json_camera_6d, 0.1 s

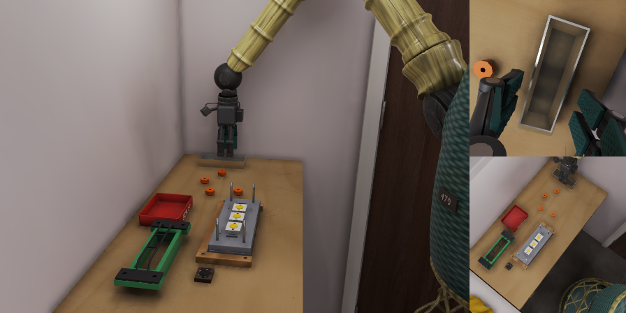R -24 -28 1336, -1 94 34, 14 -34 93, 68. Camera 1364, 1 -94 -34
{"arm": {"position": [-0.024, -0.028, 1.336], "rotation": [-0.989, -0.062, 0.132, 0.145, -0.335, 0.931], "gripper": 0.068}}

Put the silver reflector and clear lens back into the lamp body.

{"arm": {"position": [-0.032, -0.015, 1.342], "rotation": [-0.989, -0.063, 0.132, 0.145, -0.335, 0.931], "gripper": 0.068}}
